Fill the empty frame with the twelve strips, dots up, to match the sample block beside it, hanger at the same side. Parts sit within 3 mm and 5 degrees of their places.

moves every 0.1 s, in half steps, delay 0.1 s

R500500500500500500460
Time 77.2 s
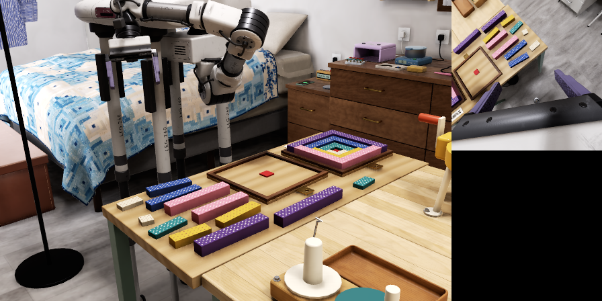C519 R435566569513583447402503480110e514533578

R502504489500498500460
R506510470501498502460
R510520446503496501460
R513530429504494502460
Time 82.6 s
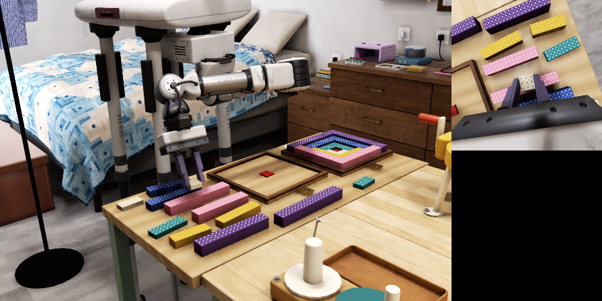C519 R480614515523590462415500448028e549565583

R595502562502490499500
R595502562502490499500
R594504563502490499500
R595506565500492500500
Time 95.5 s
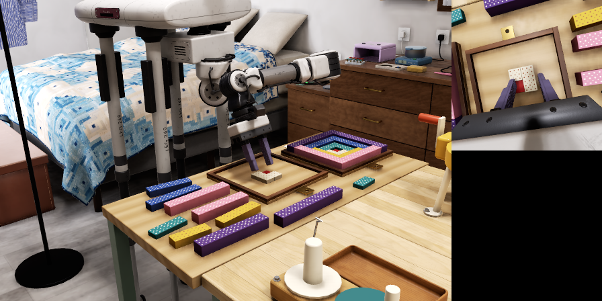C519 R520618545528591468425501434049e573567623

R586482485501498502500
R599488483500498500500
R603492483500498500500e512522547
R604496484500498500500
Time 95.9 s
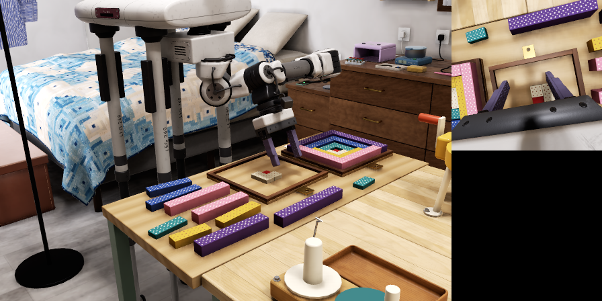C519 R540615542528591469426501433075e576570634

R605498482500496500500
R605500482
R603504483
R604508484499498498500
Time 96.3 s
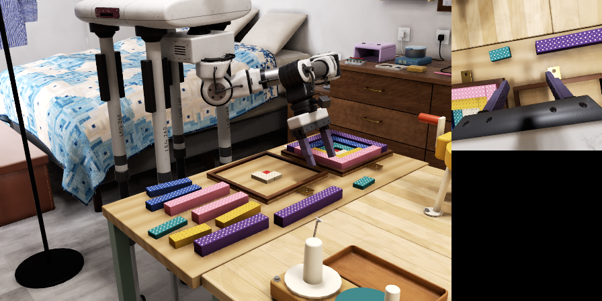C519 R562615537528591470427500432075e577573640

R599512483499496498500
R590514484
R569520488
R549520492
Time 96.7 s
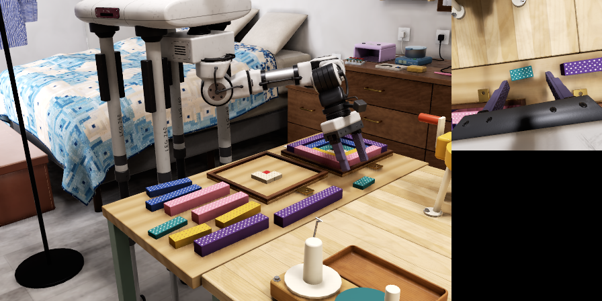C519 R580618534529591471428500431075e578576641

R526512495
hold
hold
hold
R500528500
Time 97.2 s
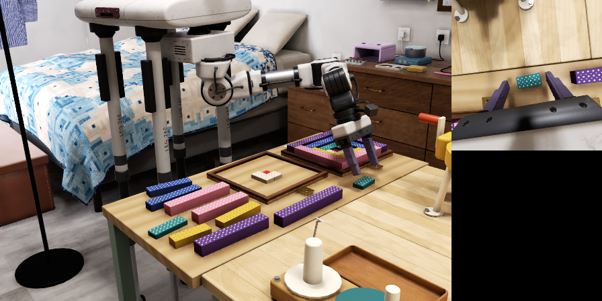C519 R583620533529591470428501431075e578577641

R499550498
R499548498
R497528499
R498512501
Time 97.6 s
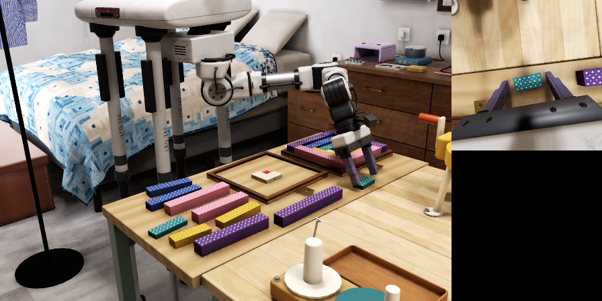C519 R583628533529591470428501431075e578581641

hold
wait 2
R500500500500500500460
R500500500500500500460
R500500500500500500460
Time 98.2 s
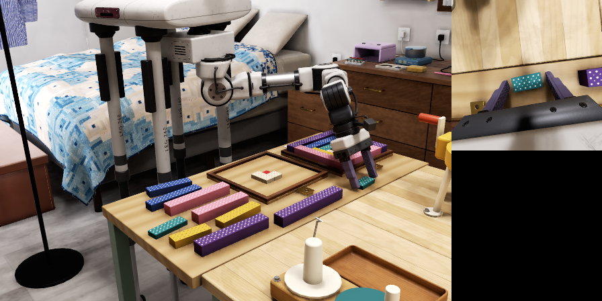C519 R583629533529591470428501431075e578581641

R500500500500500500460
R500500500500500500460
R500500500500500500490
R500500500500500500490
R500500500500500500490
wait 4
R500462500
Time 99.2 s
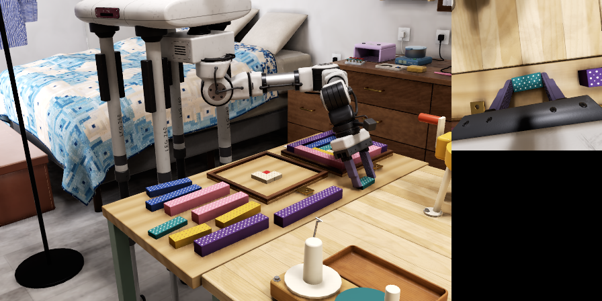C519 R583629533529591470428501431058e578581641

R494430502
R468432509
R437458520
R410478527501502502500
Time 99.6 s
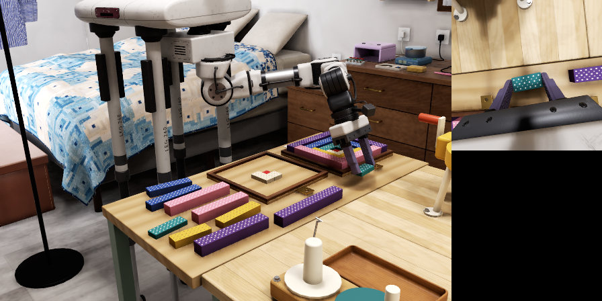C519 R579617535529591470428501431058e577575642

R394486531
R388494533501504502500
R388496533e499494491
R388498533500502500500
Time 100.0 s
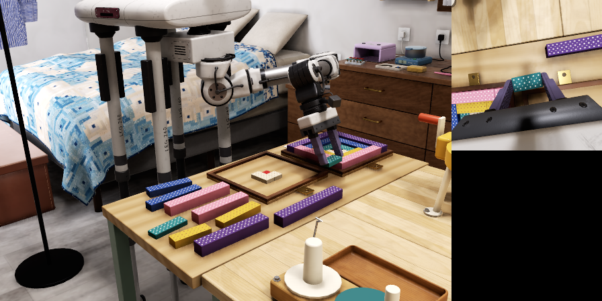C519 R560615541529591470427500432058e577572643

R386502534500502500500
R386506534501504502500
R389508534
R394514531501502502500
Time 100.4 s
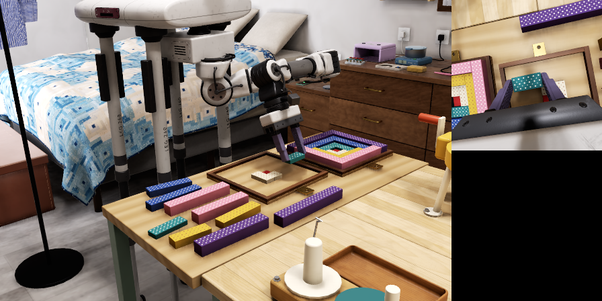C519 R534615549528591469425500433058e576569636

R403520527500502500500
R424528523
R448532515501502502500
R472522509
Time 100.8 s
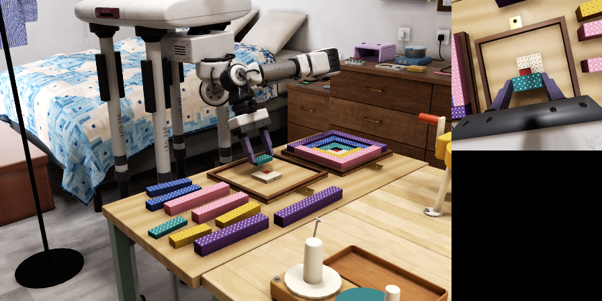C519 R516619555528591469425501434058e574567625

hold
hold
hold
R501512497
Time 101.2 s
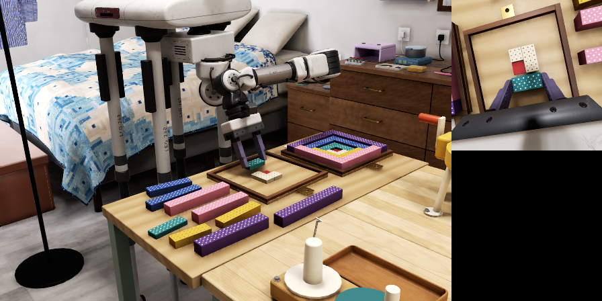C519 R513621556527591469424500435058e574567625

R502524496
R503524498
R503516498
R502510499
